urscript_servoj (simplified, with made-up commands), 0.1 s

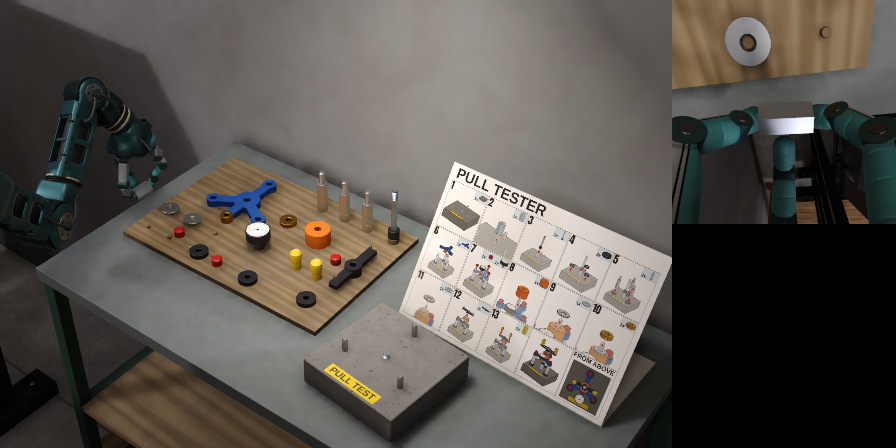R joints -13 33 98 -34 -105 -138, 555 46 62, 1 0 -100, -70 72 0, 26, tips 0 -25 152, 24 14 153, -9 5 146. Torso joints 658. Base. Camera -759 -1131 1271, 70 38 -61, 47 -88 -1
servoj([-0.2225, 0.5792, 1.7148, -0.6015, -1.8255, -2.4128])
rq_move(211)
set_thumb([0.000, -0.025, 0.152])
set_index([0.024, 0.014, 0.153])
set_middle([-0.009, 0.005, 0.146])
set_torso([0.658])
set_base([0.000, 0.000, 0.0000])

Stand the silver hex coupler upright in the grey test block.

servoj([-0.1980, 0.6820, 1.6556, -0.6045, -1.8584, -2.4426])
rq_move(236)
set_thumb([0.000, -0.014, 0.148])
set_index([0.006, 0.005, 0.145])
set_base([0.000, 0.000, -0.0001])
